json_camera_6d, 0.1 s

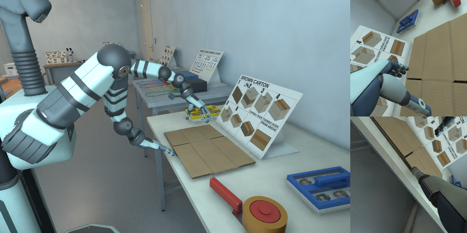R -92 178 862, 5 93 36, 95 -16 28, 24, tips 47 87 63, 22 120 83, 3 129 86, -15 121 82. L 103 13 983, 4 93 37, -90 -13 42, 81, tips 13 10 103, 18 -89 104, 3 -90 105, -11 -90 102. Base. Camera 1282, -5 -92 -38
{"right": {"position": [-0.092, 0.178, 0.862], "rotation": [-0.320, -0.328, 0.889, 0.946, -0.159, 0.282], "gripper": 0.024, "thumb": [0.047, 0.087, 0.063], "index": [0.022, 0.120, 0.083], "middle": [0.003, 0.129, 0.086], "ring": [-0.015, 0.121, 0.082]}, "left": {"position": [0.103, 0.013, 0.983], "rotation": [-0.441, 0.350, -0.826, -0.897, -0.131, 0.423], "gripper": 0.081, "thumb": [0.013, 0.010, 0.103], "index": [0.018, -0.089, 0.104], "middle": [0.003, -0.090, 0.105], "ring": [-0.011, -0.090, 0.102]}, "base": [0.000, 0.000, 0.000]}

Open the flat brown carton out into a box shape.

{"right": {"position": [-0.092, 0.179, 0.862], "rotation": [-0.321, -0.328, 0.889, 0.946, -0.159, 0.282], "gripper": 0.025, "thumb": [0.047, 0.087, 0.063], "index": [0.022, 0.121, 0.081], "middle": [0.003, 0.129, 0.086], "ring": [-0.015, 0.121, 0.083]}, "left": {"position": [0.105, 0.020, 0.981], "rotation": [-0.441, 0.350, -0.826, -0.897, -0.131, 0.423], "gripper": 0.081, "thumb": [0.013, 0.010, 0.103], "index": [0.018, -0.089, 0.104], "middle": [0.003, -0.090, 0.105], "ring": [-0.011, -0.090, 0.102]}, "base": [0.000, 0.000, 0.000]}
